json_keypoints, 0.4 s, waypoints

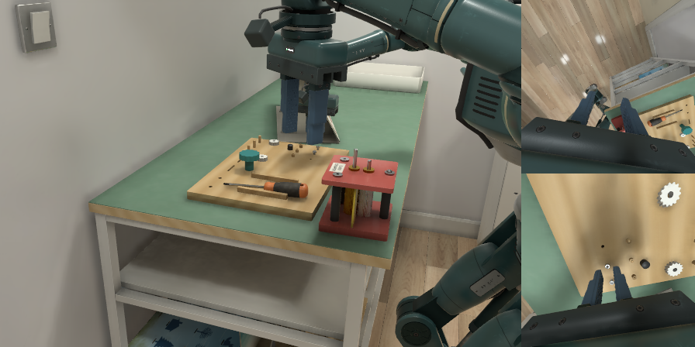R 461 -329 868, -1 0 -100, 99 -15 -1, 19. L 423 345 1105, 0 -1 -100, 69 -73 0, 46. Base. Camera 351 989 1310, 18 -90 -39, -98 -20 1
{"right": {"points": [462.1, -328.9, 987.6, 441.5, -325.5, 867.8, 480.5, -331.6, 867.4]}, "left": {"points": [422.7, 345.4, 1225.1, 445.6, 320.8, 1105.3, 400.1, 368.9, 1105.0]}, "base": [0.0, 0.0, 0.000]}

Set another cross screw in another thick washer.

{"right": {"points": [460.8, -327.3, 955.7, 440.5, -324.1, 835.8, 479.5, -330.3, 835.5]}, "left": {"points": [422.9, 345.6, 1224.8, 445.8, 320.9, 1105.0, 400.2, 369.1, 1104.7]}, "base": [0.0, 0.1, 0.000]}
